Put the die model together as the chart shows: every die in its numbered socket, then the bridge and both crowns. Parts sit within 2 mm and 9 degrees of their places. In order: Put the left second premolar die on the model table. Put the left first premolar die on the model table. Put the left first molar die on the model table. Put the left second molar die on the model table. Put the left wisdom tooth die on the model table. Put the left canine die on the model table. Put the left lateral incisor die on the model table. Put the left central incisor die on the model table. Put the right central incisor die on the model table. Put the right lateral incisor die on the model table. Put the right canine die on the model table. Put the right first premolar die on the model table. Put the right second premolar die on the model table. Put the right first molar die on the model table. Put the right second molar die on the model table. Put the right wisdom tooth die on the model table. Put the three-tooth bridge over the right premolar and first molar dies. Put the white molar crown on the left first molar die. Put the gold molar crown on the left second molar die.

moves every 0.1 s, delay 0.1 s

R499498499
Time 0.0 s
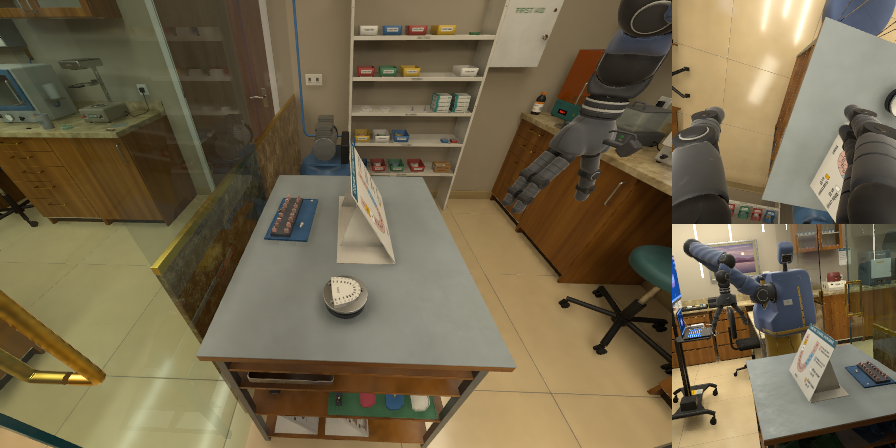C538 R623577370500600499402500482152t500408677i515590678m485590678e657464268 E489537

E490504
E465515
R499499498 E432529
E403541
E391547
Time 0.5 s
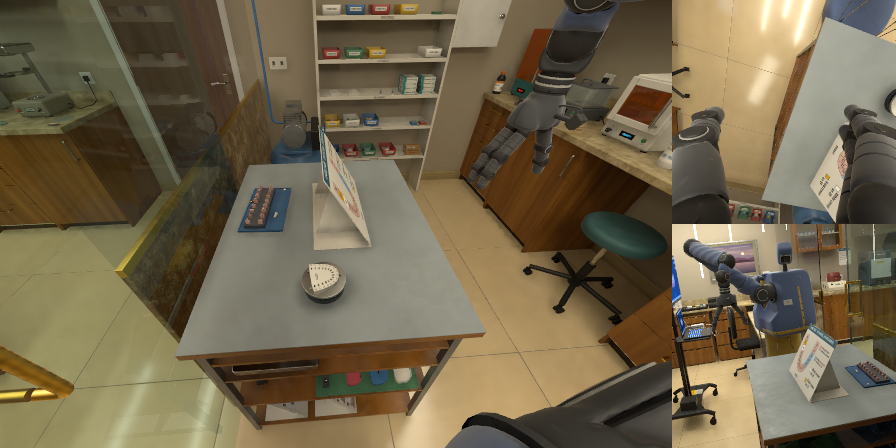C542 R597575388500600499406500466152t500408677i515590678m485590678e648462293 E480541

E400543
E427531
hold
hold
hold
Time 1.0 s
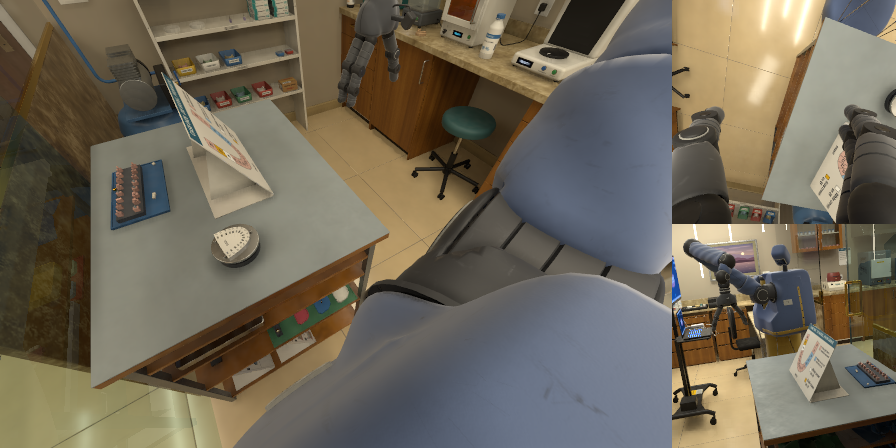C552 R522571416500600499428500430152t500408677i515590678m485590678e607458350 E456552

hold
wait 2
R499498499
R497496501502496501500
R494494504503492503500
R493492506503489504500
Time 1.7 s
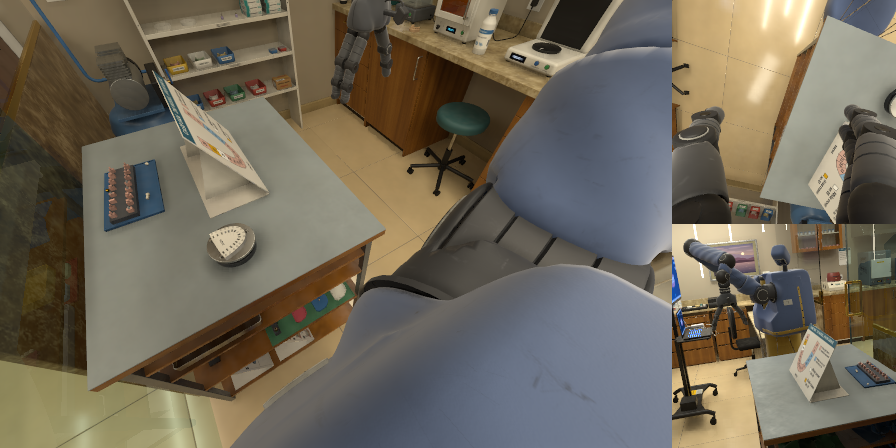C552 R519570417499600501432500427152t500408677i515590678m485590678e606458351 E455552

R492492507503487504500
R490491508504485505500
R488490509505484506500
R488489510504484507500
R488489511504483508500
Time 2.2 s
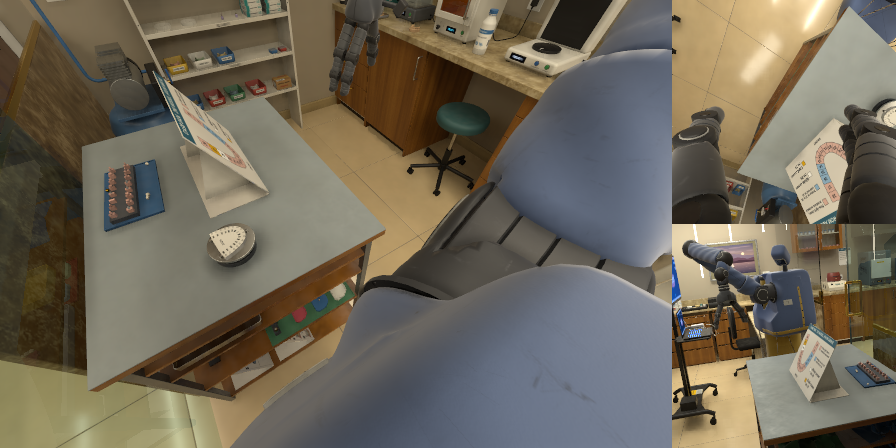C552 R513566423490599506453500412152t500408677i515590678m485590678e609459350 E455552

R489490511503483508500
R489489511503483508500
R488489511502483507500
R489490511502484507500
R489491510501485507500
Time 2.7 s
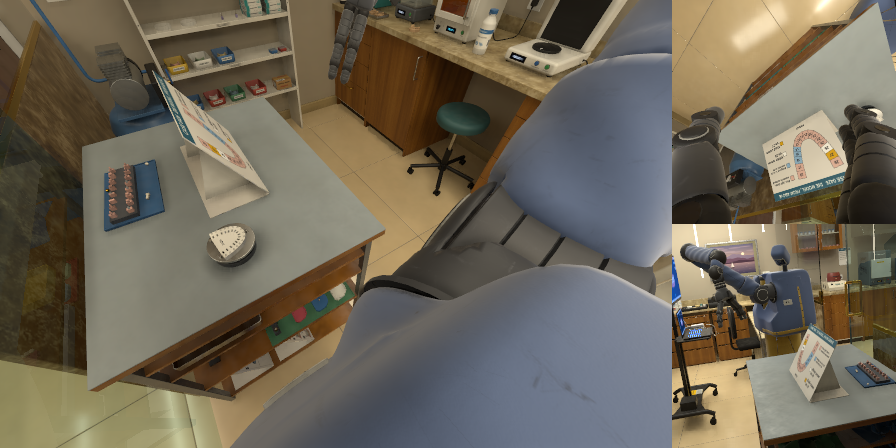C552 R507562429475597504482499402152t500408677i515590678m485590678e613464352 E455552

R491491509501486507500
R492492507501488506500
R494494505501491505500
R496495502500495503500
R498497500500498501500
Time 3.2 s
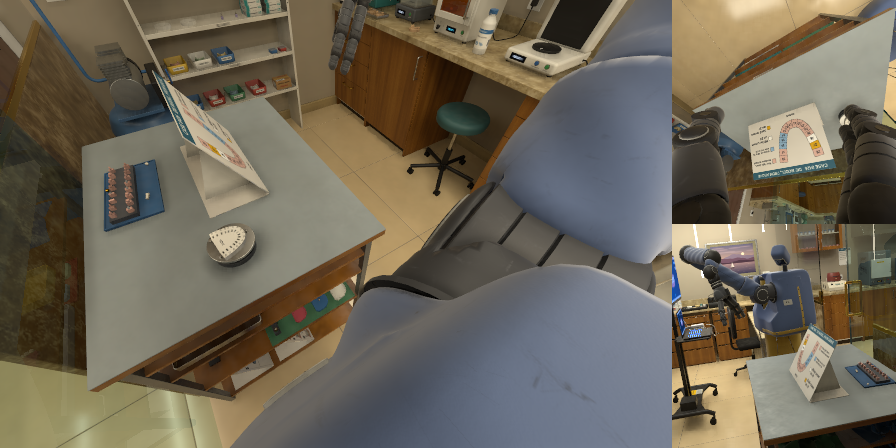C553 R502558434465594499504500400152t500408677i515590678m485590678e613467354 E455552

hold
R500499498
hold
hold
hold
hold
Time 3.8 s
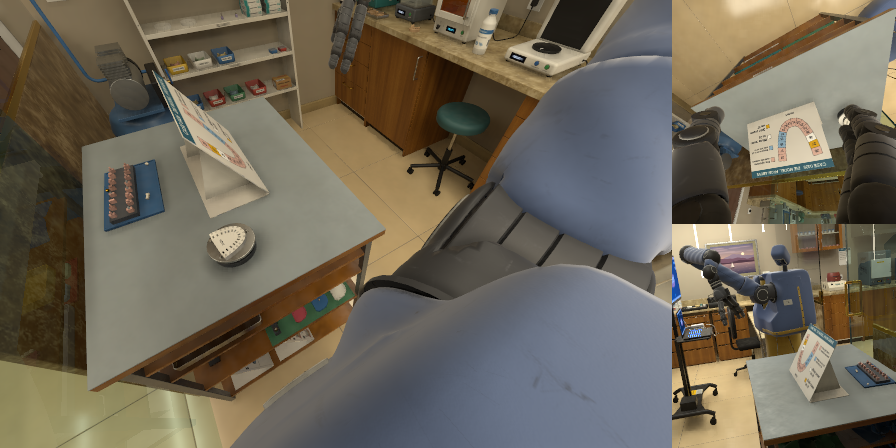C552 R502558434465594498505500400152t500408677i515590678m485590678e613467355 E455552

R499497497
R499497496
hold
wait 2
R500497498
R500494498e500498501
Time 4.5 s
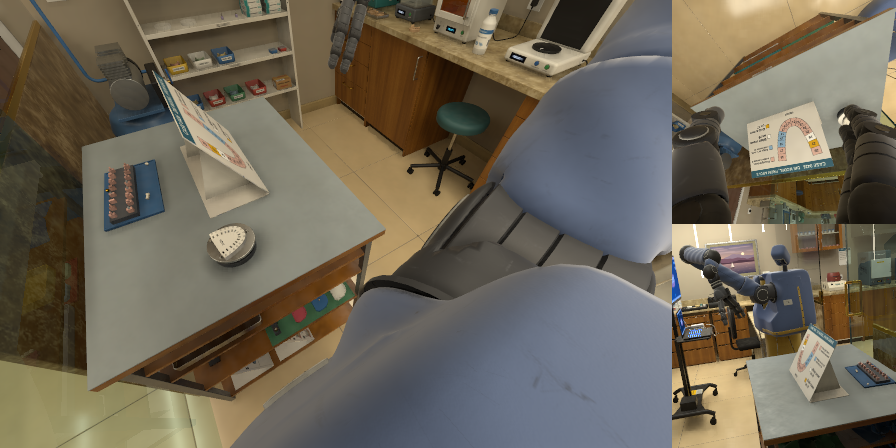C552 R502558434465594498505500400152t500408677i515590678m485590678e613467355 E455552

R500490498e500493502
R500485498e500488502
R500481498e500484502
R500477498e499481502
R500472499e499479501
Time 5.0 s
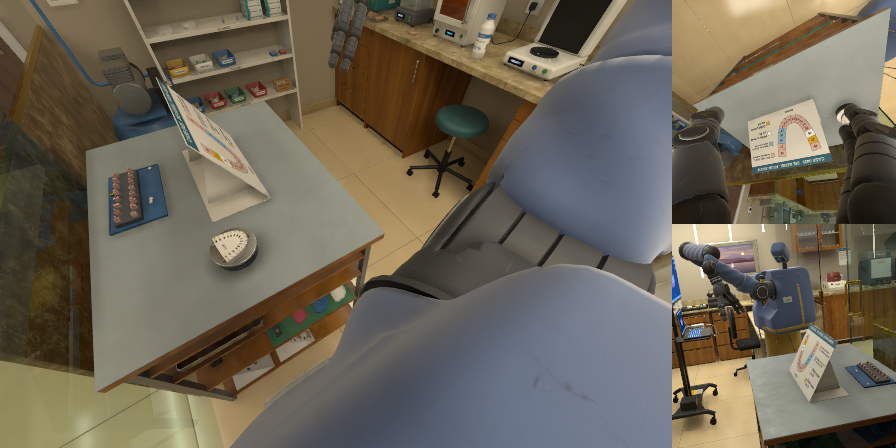C553 R502558433465594498505500400152t500408677i515590678m485590678e613468354 E455552

R500473498e499480501
R500476498e499481502
R500478498e500481503
R500476498e500480502
R500477498e500481502
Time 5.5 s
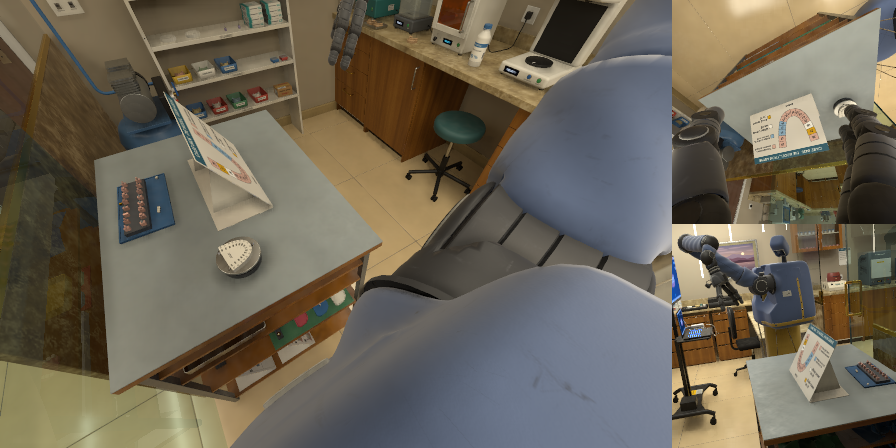C552 R502556434465594498505500400152t500408677i515590678m485590678e613466354 E455552

R500477498e499481502
R500478498e500481503
R500477498e500480503
R500476498e500479502
R500477498e500480502
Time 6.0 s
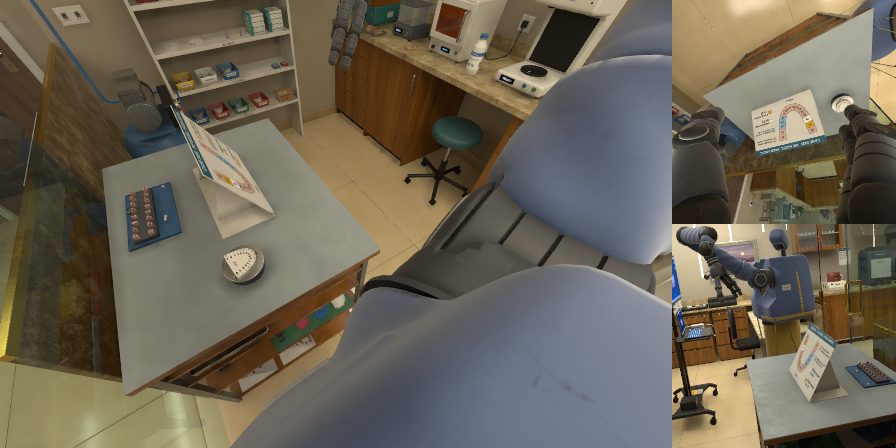C552 R502556433465594498505500400152t500408677i515590678m485590678e613467354 E455552

R499476498e500481502
R499478498e500482503
R500477498e500481502
R500478498e500481503
R500476498e500481502
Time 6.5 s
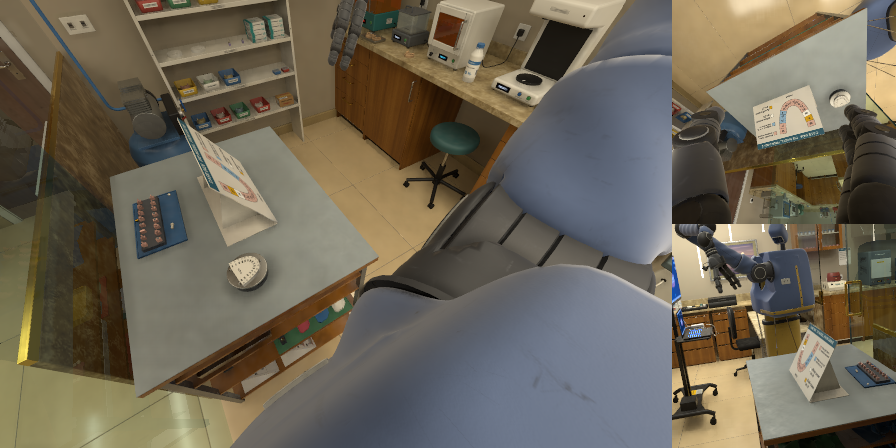C552 R502556433465594498505500400152t500408677i515590678m485590678e613466354 E455552

R500476498e500481502
R500478497e500482502
R500479497e500482503
R500477498e500481503
R500476498e499480503
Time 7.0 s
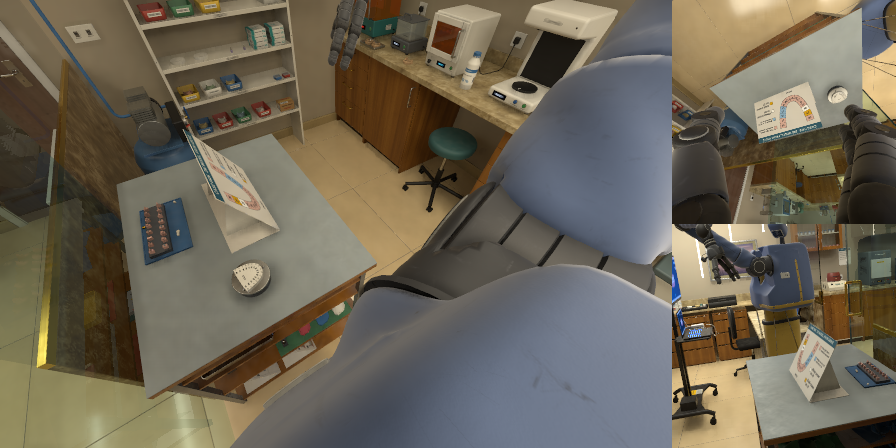C552 R502556433465594498505500400152t500408677i515590678m485590678e613467353 E455552

R500477498e499480502
R500480498e500482503
R500485498e501485505
R500489498e501490504
hold
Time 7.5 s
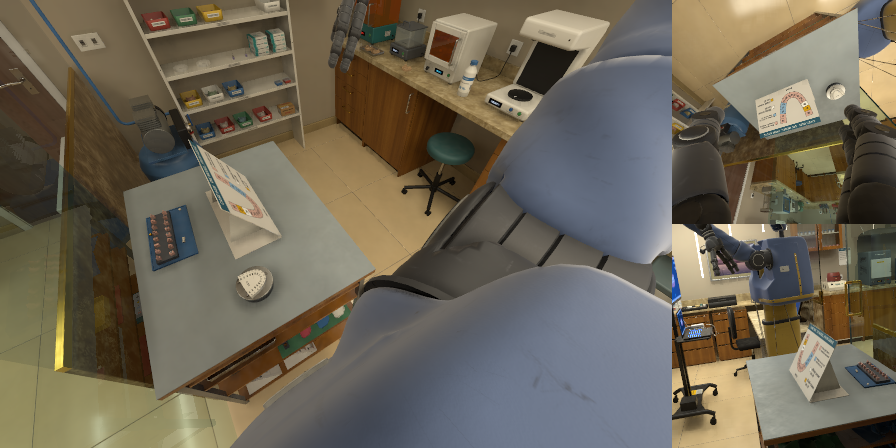C552 R502558433465594498505500400152t500408677i515590678m485590678e613467354 E455552

hold
hold
hold
hold
R499498498500489498500
R499498499501477497500
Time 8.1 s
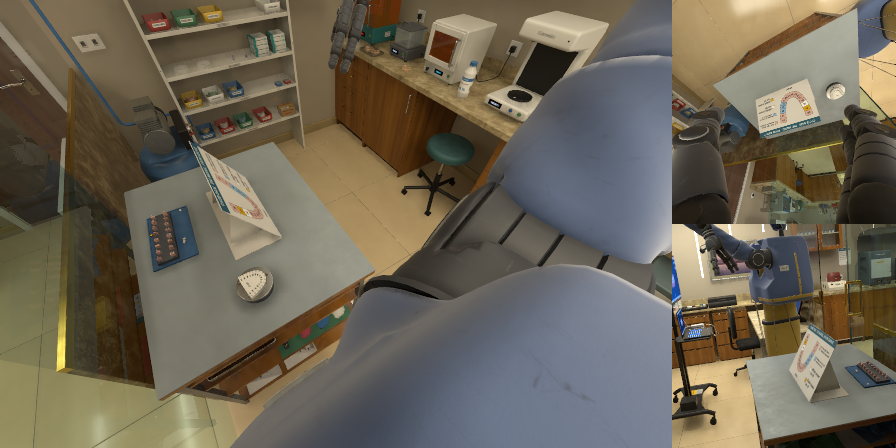C553 R502558433465594498505500400152t500408677i515590678m485590678e613467354 E455552

R498498499502469495500
R498498499502464494500
R498498498503459494500
R498498498504456495500
R500497498506457496500
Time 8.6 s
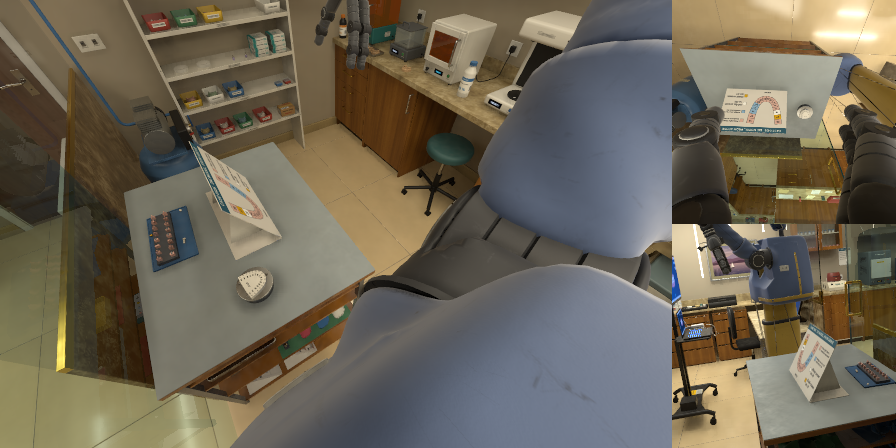C553 R502558433478596484558500419152t500408677i515590678m485590678e589450354 E455552

R500497498506459497500
R501498497506460497500e461486498
R500498497507459498500e479498506
R500499498507457499500e492503507
R500498498507456500500e502507508
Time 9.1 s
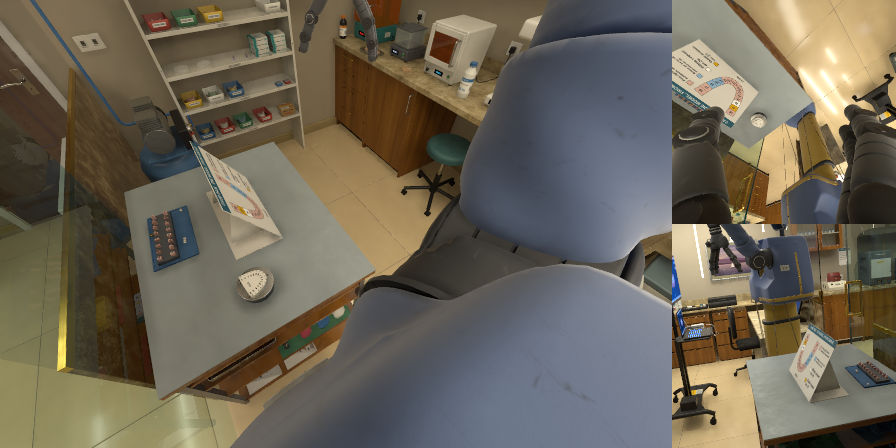C552 R502558433497599485598501482152t500408677i515590678m485590678e568438350 E455552

R500498497508455501500e515513511
R499498496507457502500e527521516
R500498496506461502500e532527520
R500498497505467502500e526522515
R500498498503475502500
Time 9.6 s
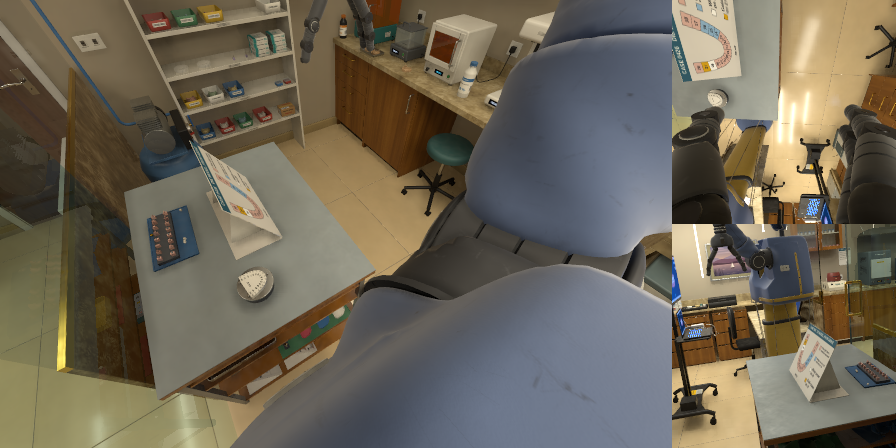C552 R502558433501600497583501556152t500408677i515590678m485590678e578445355 E455552

R499498498502486501500
R498498497
R499498497500500500500
hold
hold
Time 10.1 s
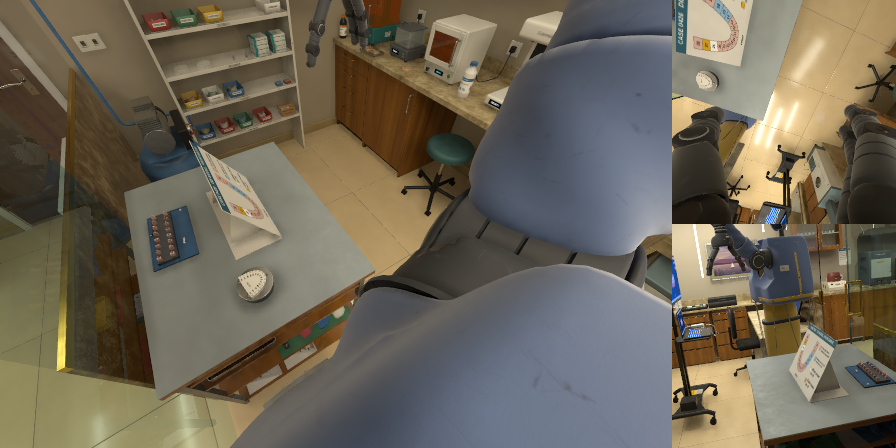C552 R502558433500600500567500574152t500408677i515590678m485590678e581447355 E455552

hold
hold
R499498497
hold
R499498497
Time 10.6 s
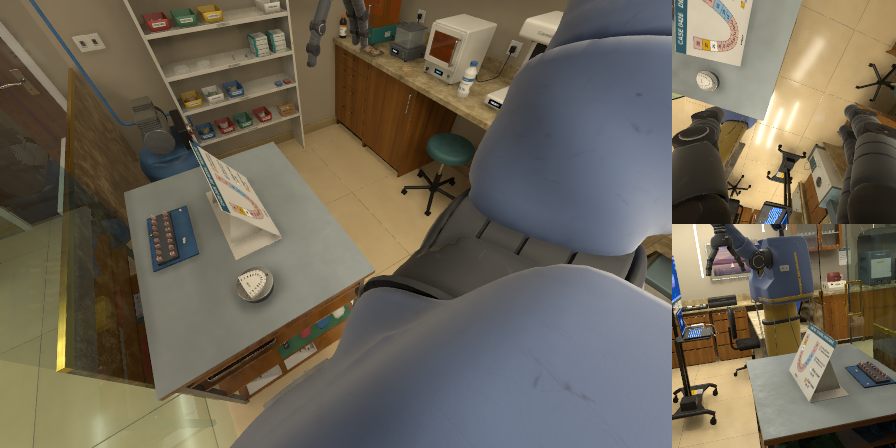C553 R502558433500600500567500574152t500408677i515590678m485590678e581447355 E455552

hold
hold
hold
B500499501
B499496503
B497491506
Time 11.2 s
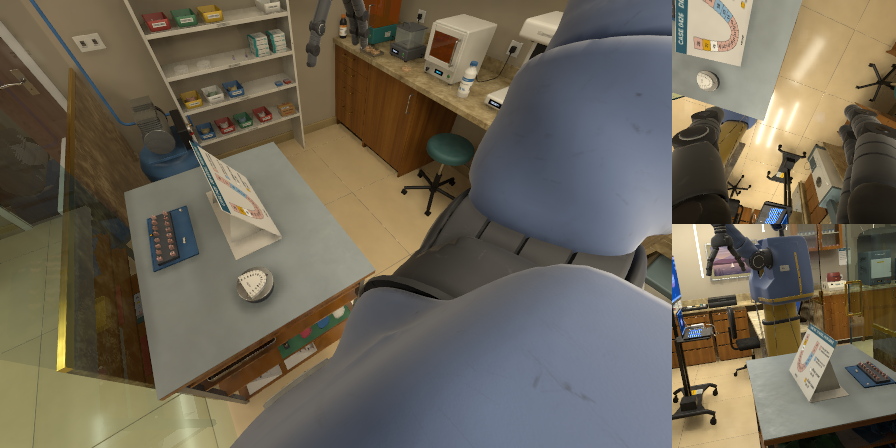C552 R502558433500600500567500574152t500408677i515590678m485590678e582447355 E455552

B495487508
B494483511
B494479514
B493475516
B491472518
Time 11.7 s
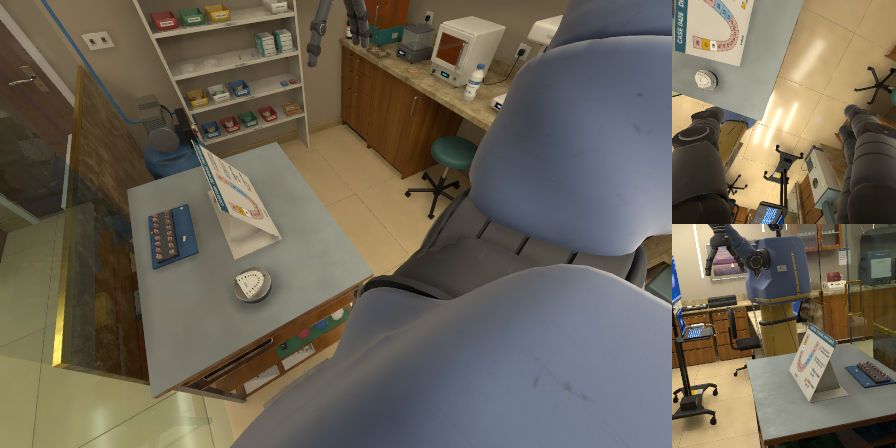C552 R502558433499600500567500574152t500408677i515590678m485590678e582447355 E455552

B490469521
B489465523
B488462525
B488460526
B488458527
